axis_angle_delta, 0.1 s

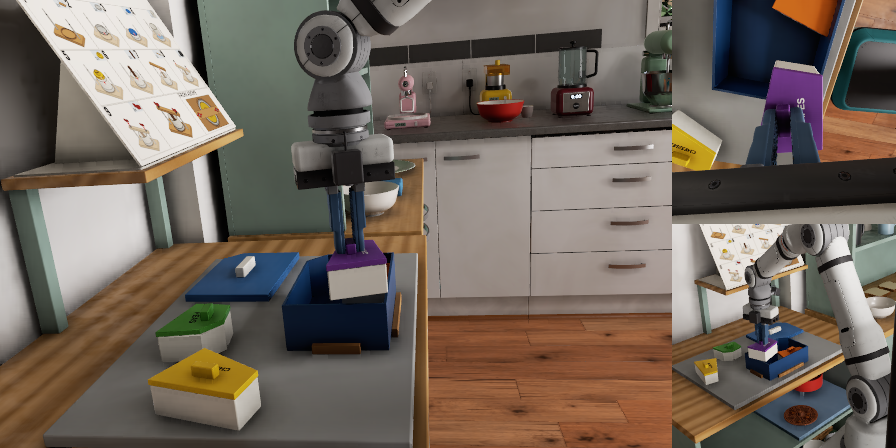R 559 -136 154, 0 0 -100, -98 -17 0, 11. Camera 536 536 366, 5 -96 -27, -100 -3 -8

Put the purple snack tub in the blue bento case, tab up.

position: 0.0 -2.8 -0.5; rotation: -0.01 -0.02 -1.00 13.1; gripper: 0.7
